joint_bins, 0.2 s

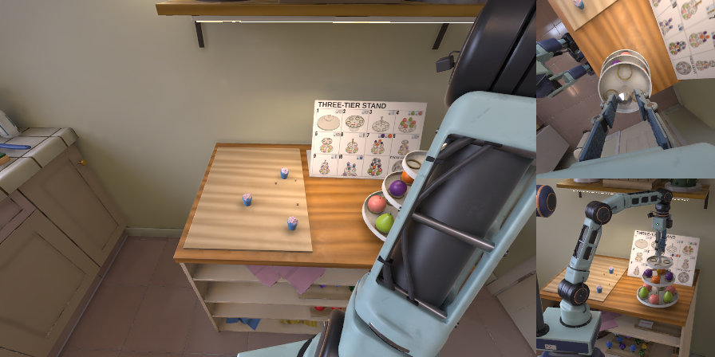R joints 37 20 -14 72 4 89 -115, 377 -365 323, -1 0 -100, 91 -42 -1, 40. Torso joints 327. Base. Camera 3 122 620, 73 -11 -67, -15 -99 0

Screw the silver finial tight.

138 128 142 128 123 128 42 75 128 128 128 128
